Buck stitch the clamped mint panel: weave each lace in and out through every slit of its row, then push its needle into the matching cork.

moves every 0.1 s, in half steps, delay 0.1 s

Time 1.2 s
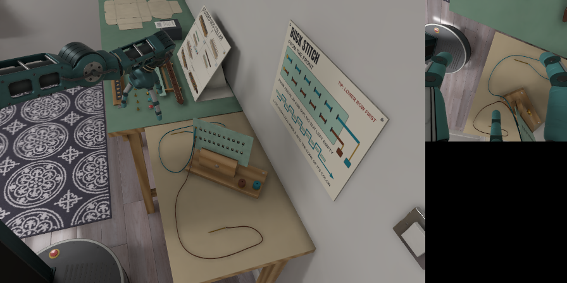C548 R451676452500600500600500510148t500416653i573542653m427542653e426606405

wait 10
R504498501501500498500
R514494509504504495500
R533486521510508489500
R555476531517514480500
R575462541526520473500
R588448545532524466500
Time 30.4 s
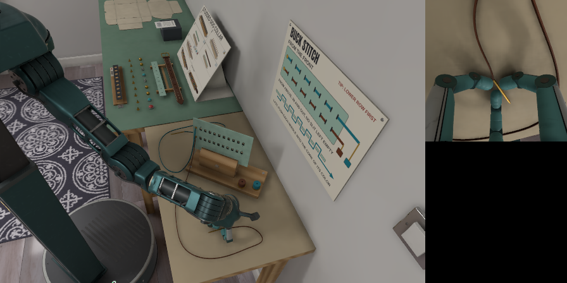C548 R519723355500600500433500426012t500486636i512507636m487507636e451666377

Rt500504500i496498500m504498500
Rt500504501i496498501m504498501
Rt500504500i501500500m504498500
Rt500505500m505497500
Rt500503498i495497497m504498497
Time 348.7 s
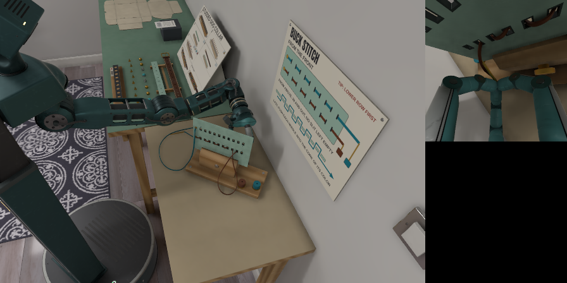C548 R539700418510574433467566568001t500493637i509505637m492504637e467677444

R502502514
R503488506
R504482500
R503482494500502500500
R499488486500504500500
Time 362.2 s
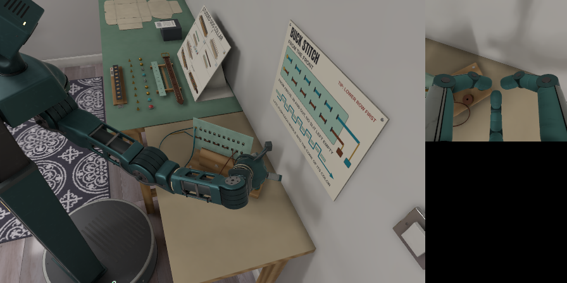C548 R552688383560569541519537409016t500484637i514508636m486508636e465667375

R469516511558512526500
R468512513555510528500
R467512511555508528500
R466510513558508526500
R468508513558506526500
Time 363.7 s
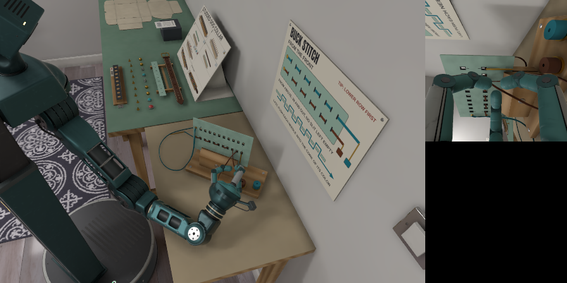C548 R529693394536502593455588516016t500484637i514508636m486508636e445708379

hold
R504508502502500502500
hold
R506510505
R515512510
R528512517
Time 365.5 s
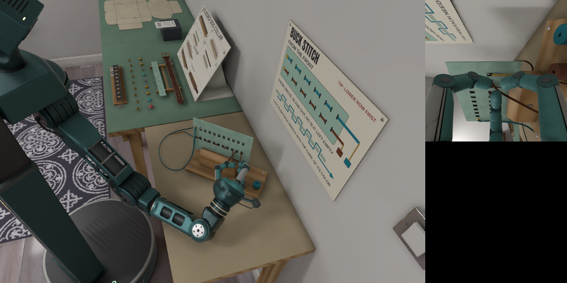C548 R532689396535500594453586518016t500484637i514508636m486508636e446705380

R498452500e498460500
R500462500e500462500
R502476500e498462500
Re500474500
hold
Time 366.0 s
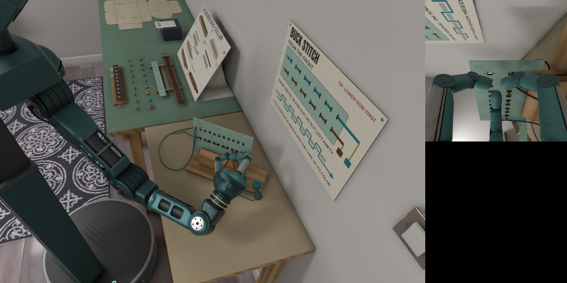C548 R532679396536500593453586518016t500484637i514508636m486508636e446694380

hold
R500500500
hold
R500504502498502500500
R504516504498504500500
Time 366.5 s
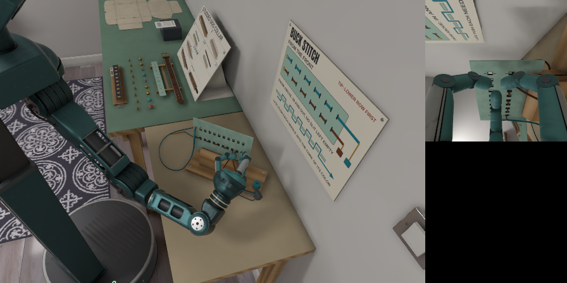C548 R532679396536500593453586518016t500484637i514508636m486508636e446693380

R507532507496508502500
R511542509494510501500
R511546509492510503500
R507538509494508503500
R506526505496506502500
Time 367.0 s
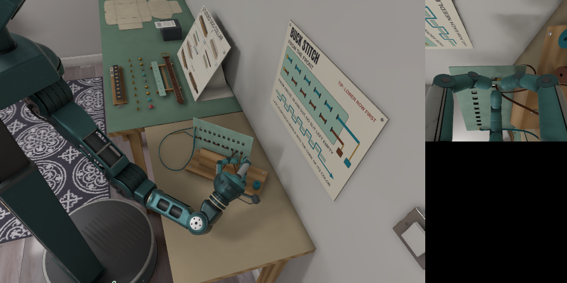C548 R534689397543505590453586517016t500484637i514508636m486508636e445696382

R502514502
hold
hold
R511500509498500500500
R520502518
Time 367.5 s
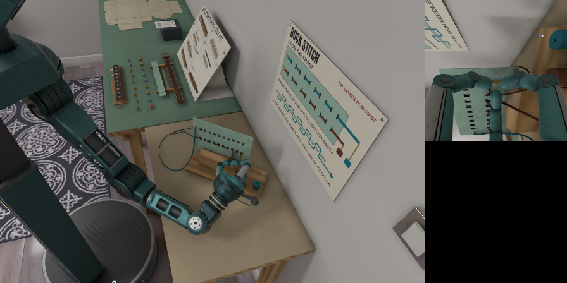C548 R535692398544507589453586517016t500484637i514508636m486508636e444697383

R518502524
R509500525
R496498522
R486500517
R488500517
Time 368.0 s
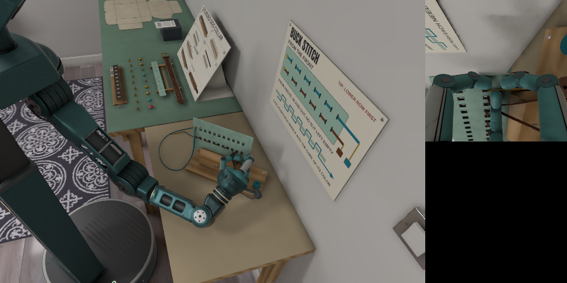C548 R537692404544507589453587516016t500484637i514508636m486508636e445697385

R496500516
R501500512
hold
Rm499500501
hold
Rt500501501i498499500m501499501
Rt500504501i496498500m503498501
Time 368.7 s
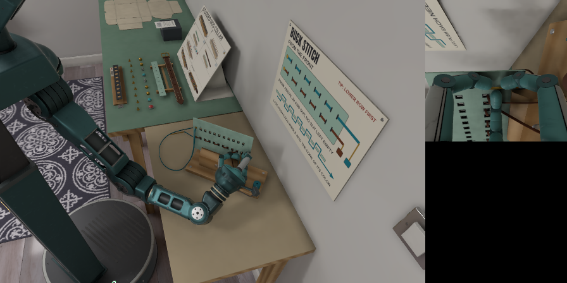C548 R536692406545507589453587517015t500484636i514508636m487508636e443700387

Ri496498500
Rt500504501i496497500m504498501
Rt500504501i496497500m503498501
Rt500504501i496497500m503498501
Rt500504500i495497499m499500500
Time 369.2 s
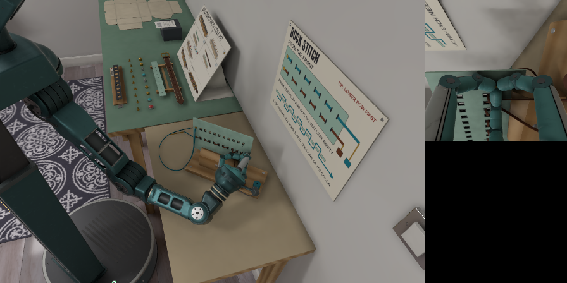C548 R536692406544507589453587517004t500490636i509505637m491505636e443700387

Rt500505500i495497499
Rt500505500i494497499
Rt500505500
Rt500505500i494497499
Rt500504499i496497498
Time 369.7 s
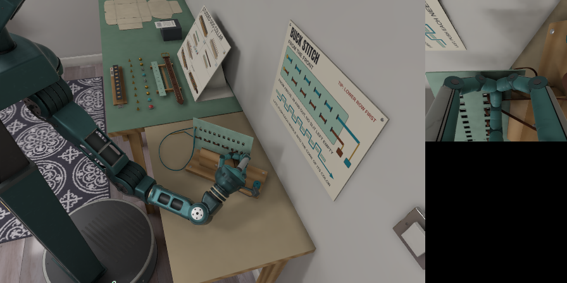C548 R536692405545507589453587517001t500494637i507504638m489506637e443700387

Rt500506495i491495493m507496495
Rt500511491i485491486m513492490
R501500508t500514488i481489481m517490485
R498500498i481489482
R493498487
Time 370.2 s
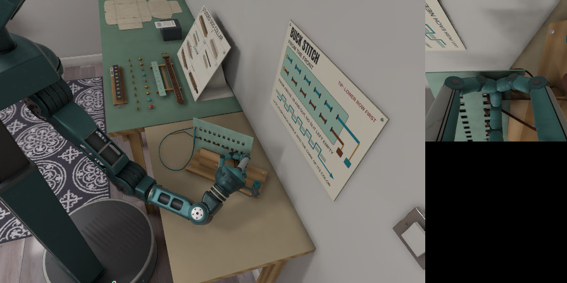C548 R536692406544507589453587517000t500495637i506504638m490506636e443700387

R490496481
R490496481
R495498487
hold
R500500500
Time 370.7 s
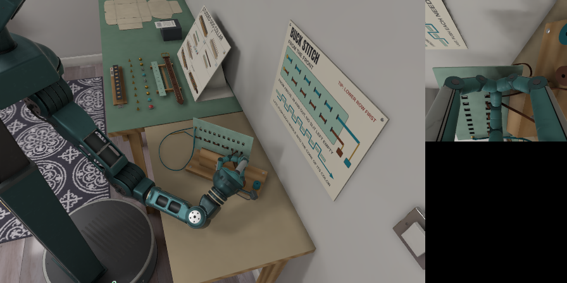C548 R534691402544507589453587516000t500495637i506504638m490506637e442700385

hold
hold
hold
hold
R503486488494502495500
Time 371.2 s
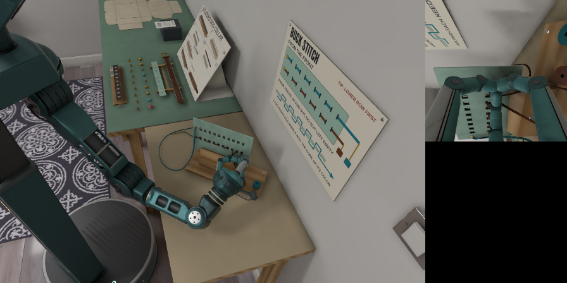C548 R534691402544507589453587516000t500495637i506504638m490506637e442700385

R507472473487506491500
R511456457479508488500
R512444443471510485500
R512426429464514482500
R509418416460516482500
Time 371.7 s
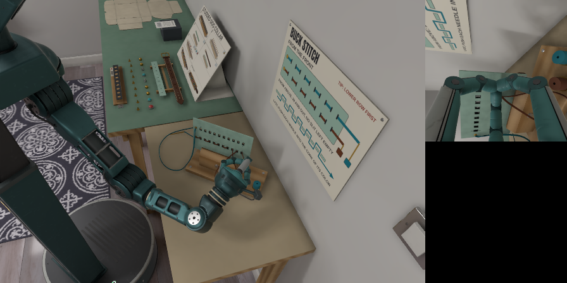C548 R537681391551518584463593503000t500495637i506504638m490506637e445695380

R503412412458518481500
R500408407456520481500
R494410409456520483500
R489408410458520483500
R483408412459522486500
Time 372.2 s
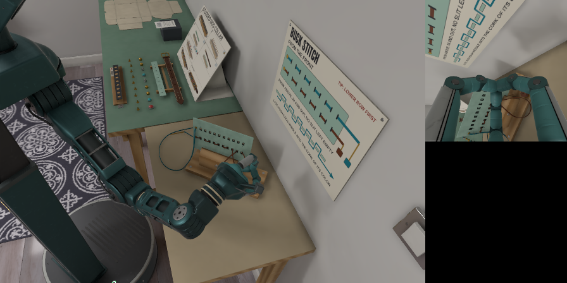C548 R537658367569538562476593471000t500495637i506504638m490506637e447681366

R479410413459522488500
R473408415459522488500
R468408418459524488500
R462408420461524490500
R458408423463524492500
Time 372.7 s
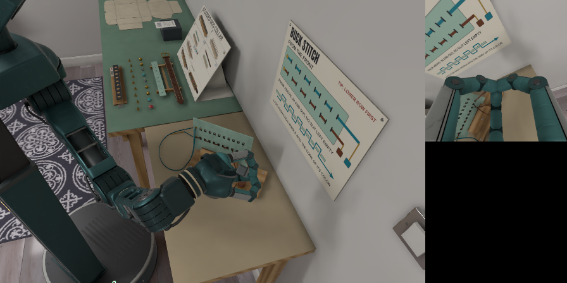C548 R531634343584546529477578442000t500495637i506504638m490506637e445665354

R453406427463526492500
R451406430463526492500
R446406436464526494500
R442406440464526494500
R437406445464526494500
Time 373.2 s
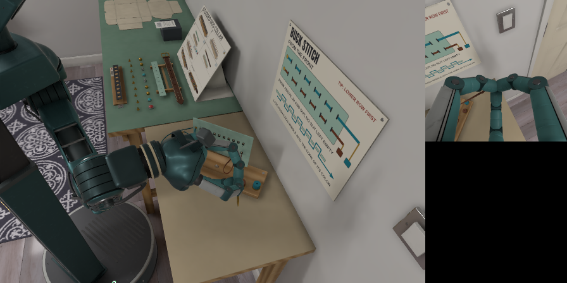C548 R518609323589544493466557426000t500495637i506504638m490506637e439649345

R435406449466526494500
R432406455468526495500
R434412461470526495500
R441424468474522497500
R453436473482518498500
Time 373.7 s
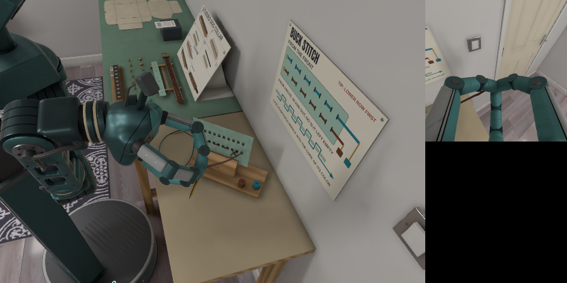C548 R500584309586533461450537422000t500495637i506504638m490506637e431634339

R469450471490510499500
R481458468
R489468473
R490476481
R494482485
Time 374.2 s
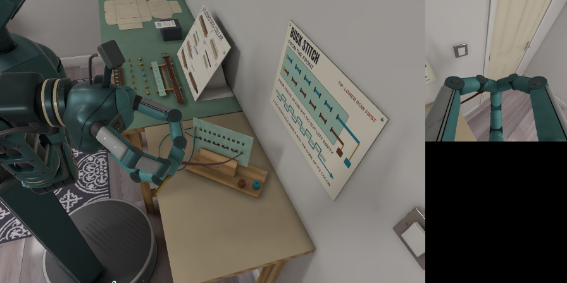C548 R494572301583530454445532423000t500495637i506504638m490506637e426622338

R495484487
R495490491
hold
R498498498
hold
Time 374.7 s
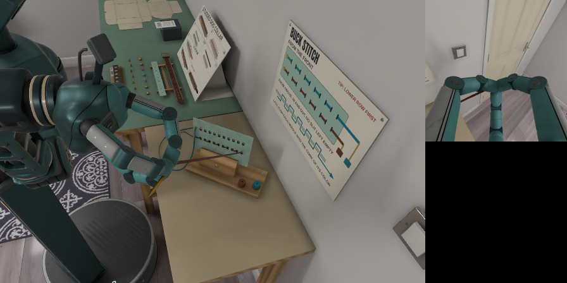C548 R493570299583530454445532422000t500495637i506504638m490506637e424618338

R500500500
R503512510
R508526521498498500500
R517540526490492501500
R528548525479486504500
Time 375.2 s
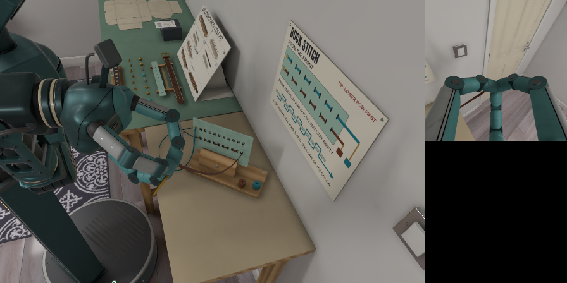C548 R494573302584529454446531421000t500495637i506504638m490506637e425622338

R536560522465480506500
R542572519455474505500
R548584519449468503500
R550590519445468502500
R552592522444468500500
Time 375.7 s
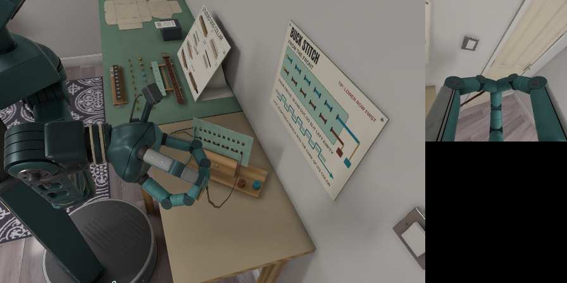C548 R505592308592517465465496406000t500495637i506504638m490506637e430638339

R554592522444468498500
R552594524444470498500
R549594527444470498500
R545592531442470498500
R543592533442468496500
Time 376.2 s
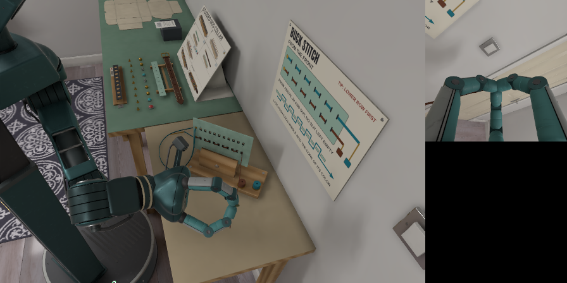C548 R519617315599502487490448415000t500495637i506504638m490506637e435655343

R538588536444468498500
R536586538446468500500
R532586540446466500500
R526584541445466502500
R520580540445464504500
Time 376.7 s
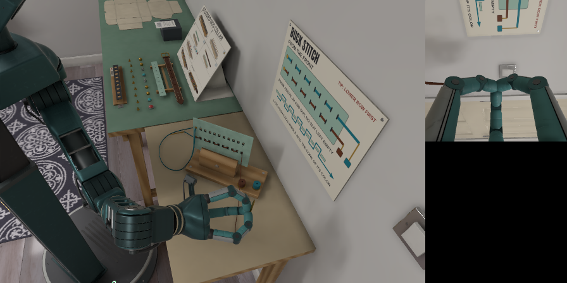C548 R529641326598501518510413452000t500495637i506504638m490506637e440662349

R518578540445462506500
R514576540447462506500
R508574537449462509500
R505572533451462511500
R501570528450462513500
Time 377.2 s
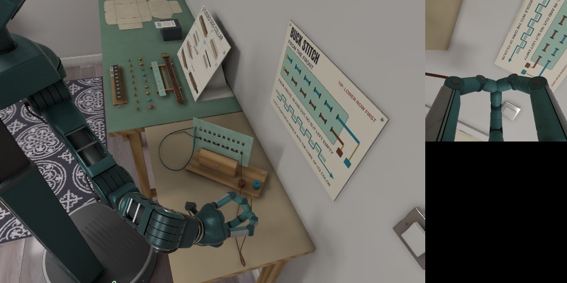C548 R532662337586522545523403504000t500495637i506504638m490506637e445663354

R497568524450460515500
R496566520450460517500
R492564515452462519500
R491562511452462521500
R491560507452462521500
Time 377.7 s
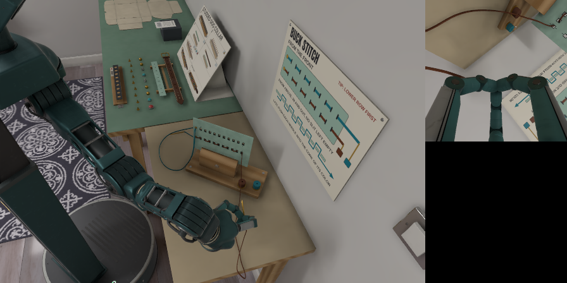C548 R530681342561556555525420554000t500495637i506504638m490506637e452659359

R492558503451464523500
R494560501451464525500
R494558499451464525500
R496558500451466525500
R500560500451466525500
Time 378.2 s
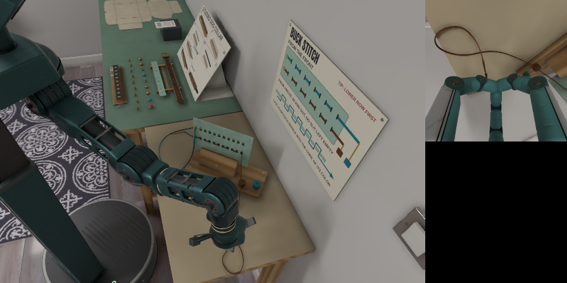C548 R527698342528588538513457589000t500495637i506504638m490506637e459659368

R504562502453468523500
R506560505455470521500
R507554509462472518500
R505544513470478513500
R492534523481486506500
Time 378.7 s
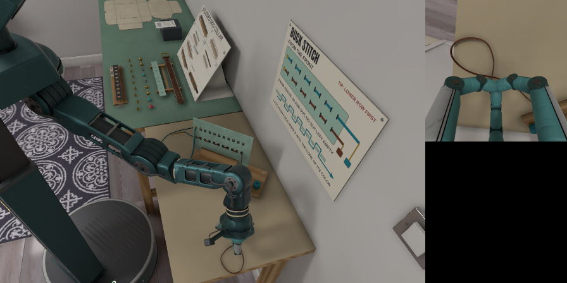C548 R527714342503600506491495599000t500495637i506504638m490506637e464666381

R476526536492494503500
R467522545
R465520545
R477524530
R489524513
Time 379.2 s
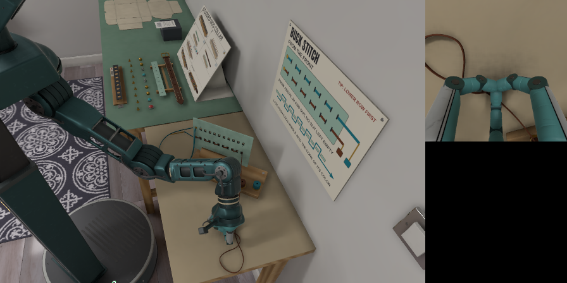C548 R521720352501600500486501599000t500495637i506504638m490506637e459682390

R498516502
hold
Ri481489483
hold
Ri482489483
Rt500508492i487493488m512493489
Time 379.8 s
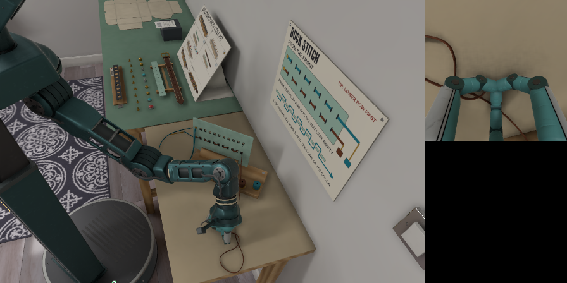C548 R520723352500600500486500599000t500495637i506504637m490506637e458685391

Rt500497497i499499495m503498496
Rt500490500i507504499m497502500
Rt500490501i508505500m496502501
Rt500491502i508505501m495503502
Rt500496501i504502501m497502501
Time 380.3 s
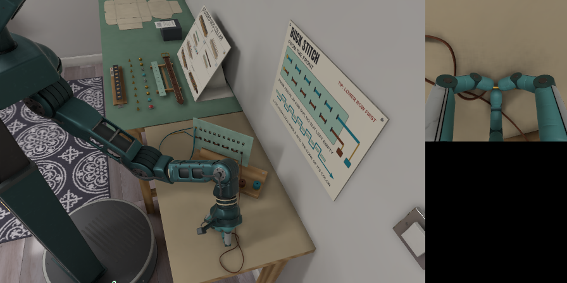C548 R520723352500600500487500599012t500486636i512507636m487507636e458685391

Rt500498500m499501500
R500498500t500500499
R500490500t500501500
R500478500
R500476500
R500480502
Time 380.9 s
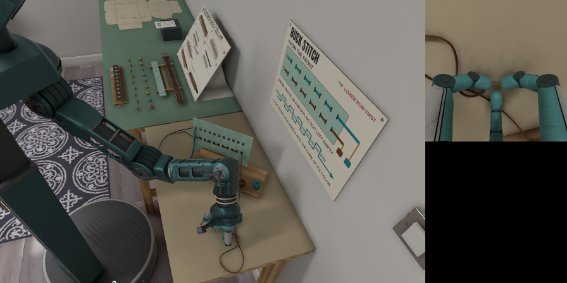C548 R520721352500600500487500599017t500484636i515508637m486508636e458684391

R500488502
hold
hold
hold
R500496500e498496500
R500484500e498484500
